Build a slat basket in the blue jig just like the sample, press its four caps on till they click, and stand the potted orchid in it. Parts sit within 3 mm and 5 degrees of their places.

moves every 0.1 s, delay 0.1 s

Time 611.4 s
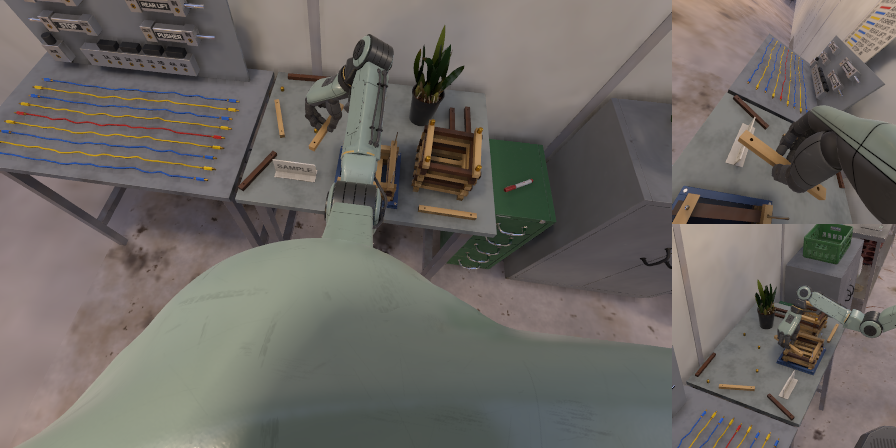C564 R490672409504600499407504537013t521542648i528574647m505573645r486549580e505632321

R531501476498480500500
R523500482498485500500
R515500489498490500500
R507500494
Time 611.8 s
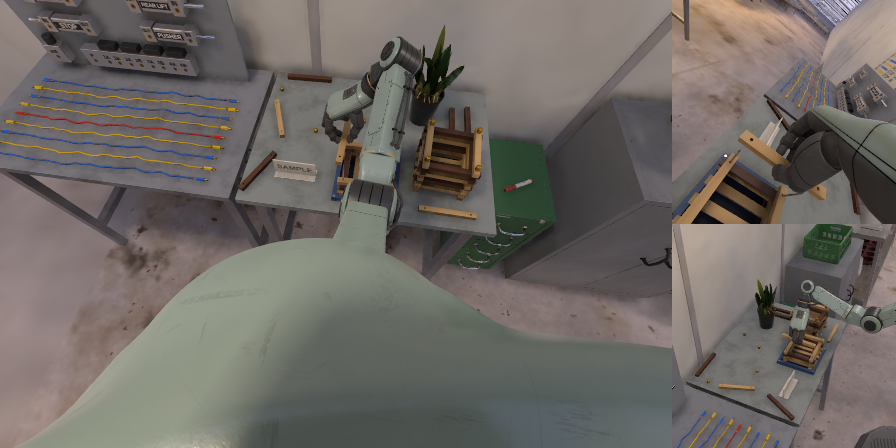C564 R502672400504600499401504511013t521542648i528574647m505573645r486549580e512631320

R502500498499498499500
hold
hold
hold
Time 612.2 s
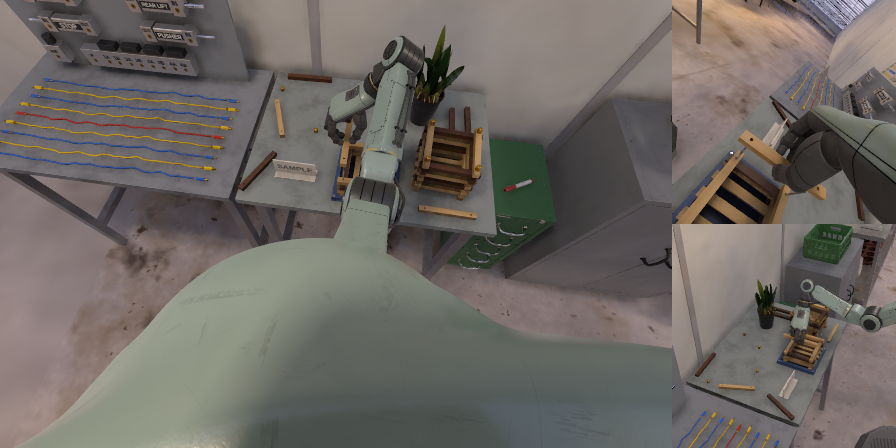C564 R504672399505600499400505508013t521542648i528574647m505573645r486549580e513630321

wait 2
R500505500499501498500
R500510500498501497500
R500511500498501497500
R500508501
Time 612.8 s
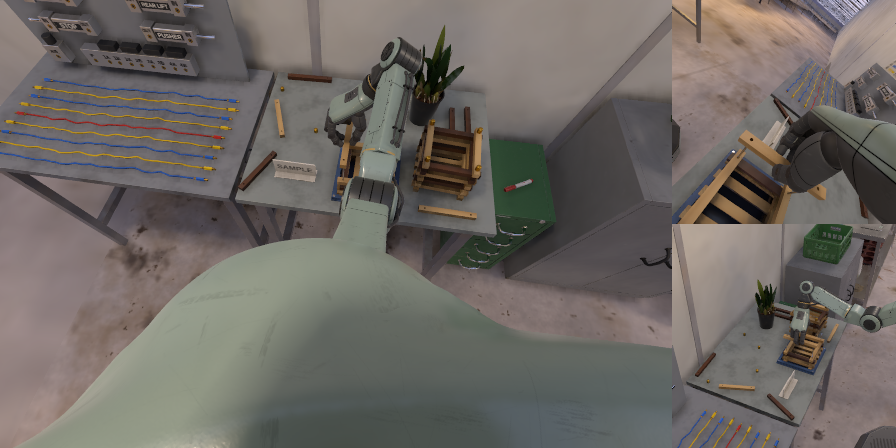C564 R504675399508600497401508508013t521542648i528574647m505573645r486549580e512630321

R500507500
R500507500
hold
hold
